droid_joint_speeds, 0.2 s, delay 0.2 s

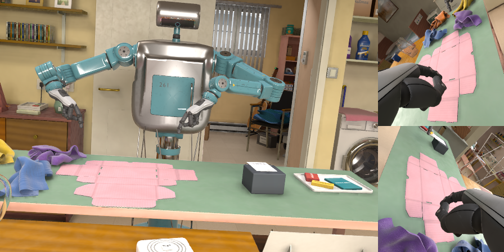R joints 25 65 -11 92 95 -75 -51, 453 -410 149, 0 0 -100, 56 83 0, 0, tips 32 78 94, 29 110 121, 6 40 64. L joints 70 46 -76 121 59 -59 21, 431 89 149, 0 -1 -100, -60 80 0, 0, tips 32 -78 94, 29 -110 122, 5 -40 64. Torso joints 327. Base. Camera 2008 -30 460, -98 6 -18, 5 100 8

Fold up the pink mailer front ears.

[-0.07, -0.05, 0.17, 0.05, -0.06, -0.08, 0.02, 1.00, 0.000, 0.000, 0.000, 0.000, 0.000, 0.000, 0.000, 0.000, 0.000, -0.41, -0.08, 0.53, 0.05, -0.09, -0.31, -0.17, 1.00, 0.000, 0.000, 0.000, 0.000, 0.000, 0.000, 0.000, 0.000, 0.000, -0.052, 0.000, 0.000, 0.00]
